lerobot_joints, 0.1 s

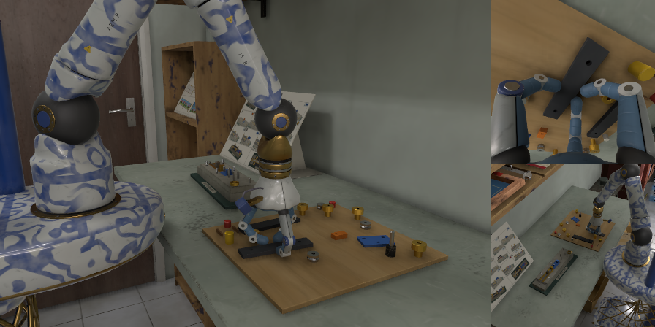R joints 46 32 19 123 -16 27 -99, 392 -180 11, 2 4 -100, 12 99 4, 27, tips 0 -28 133, 15 12 130, -10 12 131. Torso joints 588. Base. Camera 39 -784 351, 42 87 -24, 90 -44 -1
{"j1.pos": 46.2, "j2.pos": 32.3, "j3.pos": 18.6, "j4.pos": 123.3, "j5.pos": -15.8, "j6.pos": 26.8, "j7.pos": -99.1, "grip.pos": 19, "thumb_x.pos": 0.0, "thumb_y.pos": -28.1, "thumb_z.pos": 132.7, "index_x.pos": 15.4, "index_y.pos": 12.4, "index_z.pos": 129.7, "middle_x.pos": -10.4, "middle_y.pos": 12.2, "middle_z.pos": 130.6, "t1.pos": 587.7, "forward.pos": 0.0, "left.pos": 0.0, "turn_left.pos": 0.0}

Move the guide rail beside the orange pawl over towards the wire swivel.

{"j1.pos": 46.0, "j2.pos": 32.3, "j3.pos": 18.4, "j4.pos": 123.3, "j5.pos": -16.0, "j6.pos": 26.7, "j7.pos": -98.9, "grip.pos": 18, "thumb_x.pos": 0.0, "thumb_y.pos": -28.6, "thumb_z.pos": 132.7, "index_x.pos": 15.4, "index_y.pos": 12.8, "index_z.pos": 129.7, "middle_x.pos": -10.4, "middle_y.pos": 12.7, "middle_z.pos": 130.6, "t1.pos": 587.8, "forward.pos": 0.0, "left.pos": 0.0, "turn_left.pos": 0.0}
